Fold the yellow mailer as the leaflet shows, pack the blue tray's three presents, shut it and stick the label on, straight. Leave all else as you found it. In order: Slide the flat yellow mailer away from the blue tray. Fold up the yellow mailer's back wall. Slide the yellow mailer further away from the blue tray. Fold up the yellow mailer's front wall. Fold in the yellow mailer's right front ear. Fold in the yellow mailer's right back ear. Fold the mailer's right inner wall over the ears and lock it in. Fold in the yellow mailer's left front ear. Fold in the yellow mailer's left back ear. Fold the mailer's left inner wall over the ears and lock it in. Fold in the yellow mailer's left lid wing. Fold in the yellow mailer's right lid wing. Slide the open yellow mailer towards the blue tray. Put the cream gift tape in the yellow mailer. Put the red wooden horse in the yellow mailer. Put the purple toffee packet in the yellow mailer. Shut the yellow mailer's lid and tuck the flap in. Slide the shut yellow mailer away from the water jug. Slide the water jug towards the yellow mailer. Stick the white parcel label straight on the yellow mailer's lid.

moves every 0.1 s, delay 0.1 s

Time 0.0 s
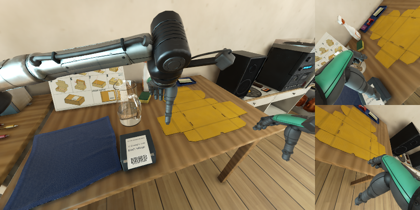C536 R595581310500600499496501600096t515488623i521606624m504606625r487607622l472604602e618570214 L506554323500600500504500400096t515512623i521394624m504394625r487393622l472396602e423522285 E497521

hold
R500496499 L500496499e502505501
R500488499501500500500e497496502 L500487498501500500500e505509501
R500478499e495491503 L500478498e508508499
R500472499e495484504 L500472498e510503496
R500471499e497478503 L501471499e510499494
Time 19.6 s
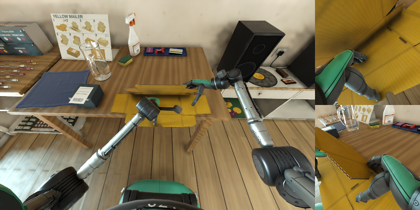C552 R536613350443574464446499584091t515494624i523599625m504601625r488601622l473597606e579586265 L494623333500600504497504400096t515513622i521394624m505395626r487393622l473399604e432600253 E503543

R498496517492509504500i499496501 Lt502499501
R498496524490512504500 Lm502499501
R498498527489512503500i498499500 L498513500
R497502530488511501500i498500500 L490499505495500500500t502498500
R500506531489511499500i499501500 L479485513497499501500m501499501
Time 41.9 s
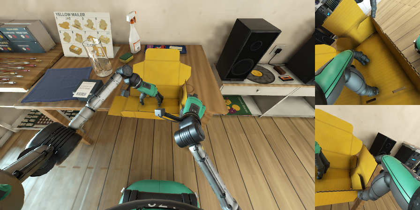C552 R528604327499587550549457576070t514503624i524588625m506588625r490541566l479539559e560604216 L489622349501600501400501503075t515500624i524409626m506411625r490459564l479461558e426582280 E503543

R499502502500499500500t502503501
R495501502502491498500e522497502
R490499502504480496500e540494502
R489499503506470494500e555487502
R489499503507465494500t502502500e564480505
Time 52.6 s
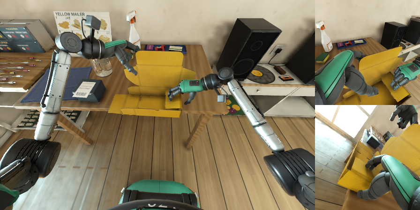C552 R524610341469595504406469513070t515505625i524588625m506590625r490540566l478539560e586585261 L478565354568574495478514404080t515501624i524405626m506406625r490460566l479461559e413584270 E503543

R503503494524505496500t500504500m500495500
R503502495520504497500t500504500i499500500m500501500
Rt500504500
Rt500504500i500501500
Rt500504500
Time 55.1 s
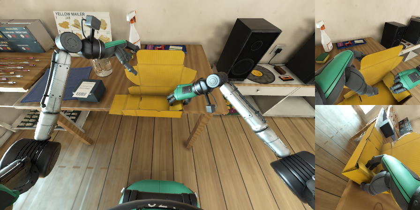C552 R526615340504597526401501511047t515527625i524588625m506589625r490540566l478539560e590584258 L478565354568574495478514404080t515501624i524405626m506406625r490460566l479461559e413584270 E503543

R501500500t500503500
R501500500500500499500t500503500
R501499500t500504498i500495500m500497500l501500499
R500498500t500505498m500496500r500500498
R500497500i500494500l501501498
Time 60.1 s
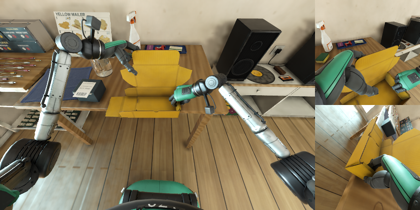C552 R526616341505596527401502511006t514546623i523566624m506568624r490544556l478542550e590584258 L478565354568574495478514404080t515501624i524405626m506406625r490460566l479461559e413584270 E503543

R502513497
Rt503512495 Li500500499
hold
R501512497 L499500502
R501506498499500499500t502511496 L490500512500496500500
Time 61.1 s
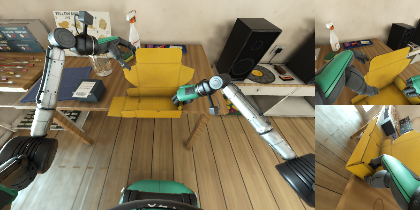C552 R530616340506596528401503512006t514548623i523568625m506569624r490543556l478542550e592584256 L470564361568573499484514402080t515501624i524406625m506406625r490460566l479461559e412582271 E503543

R524499497500501500500 L488495502
R523500498500502500500 L488495502500501500500
R515500499 L492497501500501500500
hold
hold
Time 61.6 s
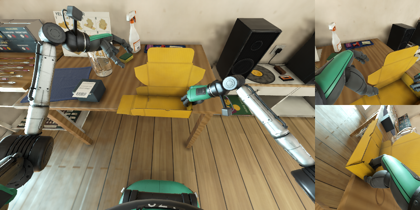C552 R541616339506596528401502515006t514548623i523568625m506569624r490543556l478542550e597582252 L465562361568573498483514403080t515501624i524406626m506406625r490460566l479461559e410580272 E503543

hold
Rt501505498i500497499m500498499 L497519484500499503500t500495500i500504500m500505500
R500498499t500501500i500499500m500499500 L493539468501498506500
R499497499t500499500i500501500m500501500 L491549460501497507500t500495500i500504500m500505500
R499494499499500500500t500499500i500502500m500502500 L491548460501498506500t500496500m500502500
R497482500495500500500t500498500i500503500m500503500 L495549462501498506500t500488500i500505500m500505499r500499498l500500498
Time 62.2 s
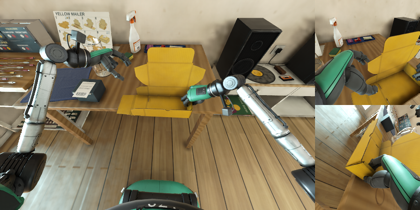C552 R541615339506596527401502515008t514547624i523569625m506570625r490543556l478542550e598582252 L462575352563578501484514402071t515496624i524410626m506411625r490460566l479461559e405586259 E503543

R495470501490501500500t500498500i500503500m500503500 L499551466501497507500t500498500i500501500m500501500r500499500l500501500
R492470502485501500500t500487500i500508500m500508500r500499502l500499501 L509553473502496507500t500503500m500499500
R488479502482501500500t501476501i500513501m500513501r500498506l501498505 L518556480502496507500e515515463
R482485505482500502500t501474501r500499504l501499504 L523556484502495506500
R475489508483500503500t501483500i500505500m500505500r500497504l501499506 L523552486502495506500
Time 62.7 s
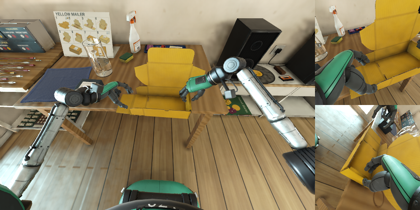C552 R537604339506599508401505515030t514534624i523578625m506579625r490542558l478541552e594578263 L464602336553584507489516402067t515494625i524412626m506412625r490459566l478461559e406594234 E503543

R472504511489500504500i500499500m500499500r500498504 L515533490502497504500
R473521511495500504500i500497500m500497500r500499505l500499504 L506512496
R483539507t500499500i500496500m500496500l500500502
R493548503i500496500m500496500
R500541500500501500500i500496500m500495500 L500500500
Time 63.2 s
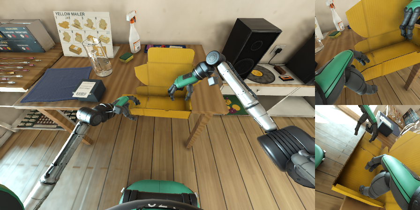C552 R525610343500600491401502514049t515517624i523581626m506582625r490540565l478539559e582577272 L470616332548587512492517402068t515495625i524412626m506411625r490459566l478461559e412597227 E503543

R501527499
R500518500
R500516500
R501512500
Rm500503502
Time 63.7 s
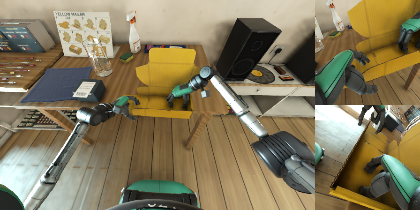C552 R524623344499600492401501515044t515517624i523576625m506575624r490540566l478539559e580580271 L470616333548587512492518402068t515495625i524412626m506411625r490459566l478461559e412597227 E503543

R502511500499500499500i501501500
Rm500504502
hold
Ri500502500m499505503
L500500502
Rt499500501m499506503 L500500503
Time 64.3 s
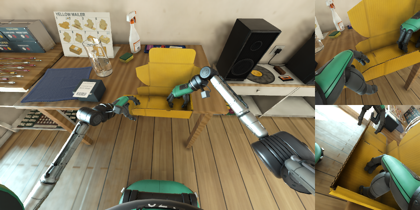C552 R524623344499600492401500514044t515517624i524576625m507575624r490540566l478539559e579581271 L470616333548587512492517402068t515495625i524412626m506411625r490459566l478461559e412597227 E503543

Rm499507503 L500501503
hold
Ri500499500m499508503
hold
Rt499499500m499509504 L501496509
L504487522
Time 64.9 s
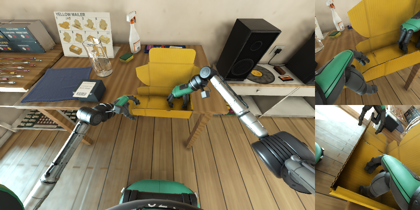C552 R524623344500600492401501514044t515517625i524577625m506575624r490540566l478539559e580581271 L470616333548587512492518402068t515495625i524412626m506411625r490459566l478461559e412597228 E503543

R502512500m499510504 L508484533
L513487537
Rm500511504 L521492532502500500500
L530493524505500501500
Rm500512504 L535495513506499504500t502497500
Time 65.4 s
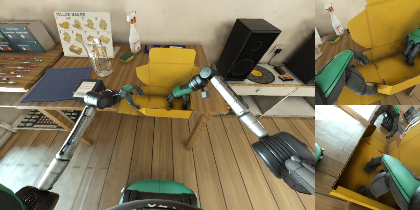C552 R524623344499600493401500514044t515517625i524577625m506575624r490540566l478539559e580581271 L475610347548587512492518402071t514497624i524411626m506411625r490459566l478461559e417598243 E503543

Rt499499500m500513504 L535497502505498509500
L531500492501497513500t503497500
Rm500514504 L526501486496497515500t503498500
Rt499498500 L518501487495497512500t503499500
Rm499514504 L508501493497498506500t503500500
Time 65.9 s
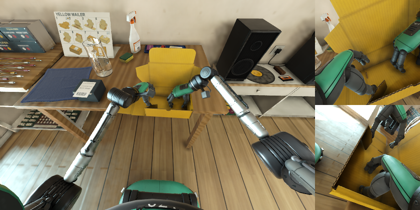C552 R524623344499600493401500515044t515517624i524577625m506575625r490540566l478539559e580581271 L490609347533593517491521403067t514493624i524411626m506411625r490459566l478461559e429600248 E503543

Rm499515504 L497502503500500499500t502501500
L488502514504501493500t501502500
L476503520506503488500
Rt499497500m499516504 L464506519504504484500t499503500
L460507514499506483500
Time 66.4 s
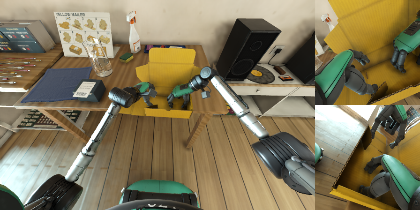C552 R524623344499600493401500515044t515517624i524577625m506576625r490540566l478539559e580581271 L488609349536591519492523403067t517493624i524411626m506411625r490459566l478461559e427600248 E503543

L463508508494507484500t499501500
Rm500517504 L469507505490508486500t499500500
R502512500t499497500 L472507502488509487500
Rm500518504 L474507501487509488500
L474507501487509488500
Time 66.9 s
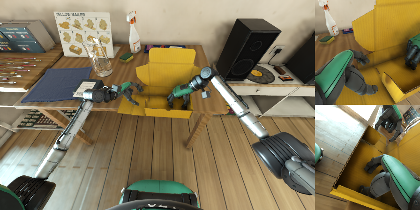C552 R524623344498600493401499515044t515517624i524577625m506576625r490540566l478539559e580581271 L471612352560580504485516403069t516495624i524411626m506411625r490459566l478461559e411594248 E503543

Rt499497500 L474507505487509489500
Rm500518504 L472507513489508490500
L480505525492506493500
L494502539496503497500
Rt500497501m499519504 L513502535
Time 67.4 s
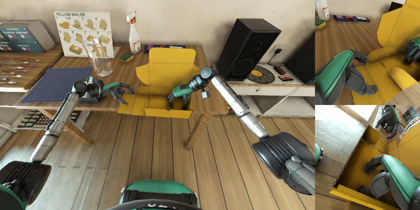C552 R525623344498600493401499515045t515517624i524577625m506576625r490540566l478539559e580581271 L459614355573566480472501404069t516495624i524411626m506411625r490459566l478461559e409589259 E503543

L532505516499500500500
L535506500
L520504498
L505502500
L499502502500500499500
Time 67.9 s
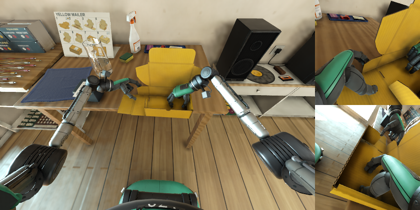C552 R524623344498600493401500515045t515517625i524577625m506577625r490540566l478539559e580581271 L469615363573565478471500404069t515495624i524411626m506411625r490459566l478461559e416588268 E503543

Rt500495500
hold
hold
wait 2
Rm499519504 L500503502
hold
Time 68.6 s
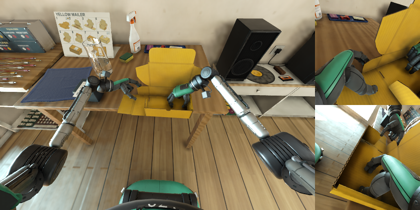C552 R524623344498600493401500515046t515516624i524577625m506576625r490540566l478539559e580581271 L469615363574564478471501404069t515495624i524411626m506411625r490459566l478461559e417588267 E503543

Rt500497500
hold
hold
Rt501497500 L503499485499499500500
L506496469499497501500
Rt501498500 L514496466498495504500
